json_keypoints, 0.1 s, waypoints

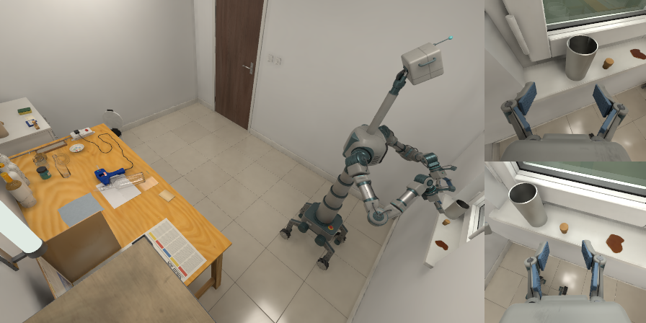R 521 -120 1204, 71 28 -64, 37 -93 0, 59. L 537 106 1183, 81 -32 -49, -36 -93 0, 96. Base. Camera 155 -1536 2193, -45 58 -68, 73 68 9
{"right": {"points": [435.7, -153.3, 1281.3, 506.8, -83.1, 1204.0, 535.8, -156.3, 1204.4]}, "left": {"points": [440.1, 144.2, 1242.6, 516.2, 52.0, 1183.6, 558.5, 160.0, 1183.4]}, "base": [0.0, 0.0, 0.000]}

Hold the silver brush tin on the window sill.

{"right": {"points": [435.9, -153.6, 1281.1, 507.0, -83.2, 1204.0, 536.2, -156.4, 1204.4]}, "left": {"points": [440.4, 144.7, 1242.5, 516.0, 52.0, 1183.7, 558.8, 159.8, 1183.2]}, "base": [0.0, 0.2, 0.000]}
